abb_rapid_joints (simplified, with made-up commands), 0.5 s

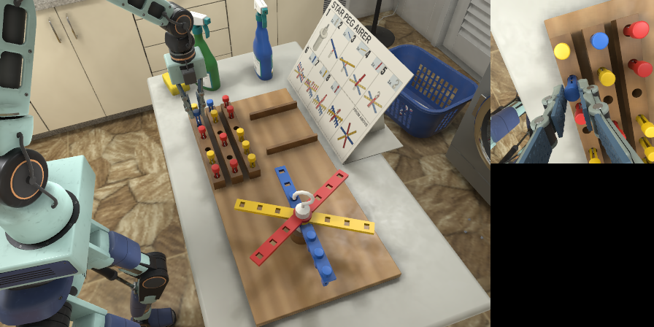R joints -62 35 -22 104 18 44 114, 372 350 113, 0 0 -100, 99 12 0, 19. Torso joints 397. Base. Camera 419 -509 843, 6 65 -76, 98 -18 -8
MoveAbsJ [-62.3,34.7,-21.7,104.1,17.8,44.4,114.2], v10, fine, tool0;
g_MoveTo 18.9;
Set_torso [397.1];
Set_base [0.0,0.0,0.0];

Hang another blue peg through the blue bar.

MoveAbsJ [-55.5,27.6,-25.0,103.6,14.8,52.4,107.2], v300, fine, tool0;
g_MoveTo 0.2;
Set_base [0.0,0.1,0.0];
